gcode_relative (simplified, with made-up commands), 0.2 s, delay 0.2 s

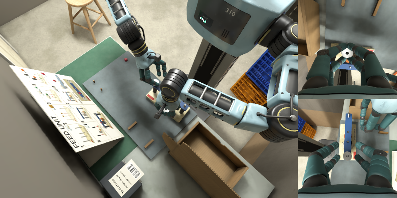R 375 -36 164, -8 62 -78, 99 14 0, 37, tips 19 -27 131, 19 27 131, -19 27 131, -19 -27 131. L 433 75 125, 1 -1 -100, 23 -97 1, 0, tips 19 6 131, 19 -8 130, -19 -9 131, -19 8 131. Base. Camera 673 217 847, -28 -28 -92, -73 69 1

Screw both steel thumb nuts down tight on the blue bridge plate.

T1 G91 G1 X-0.4 Y-1.3 Z-2.0 A-11.6 B-4.2 C8.1 S37.4
T2 G91 G1 X-30.1 Y9.8 Z9.5
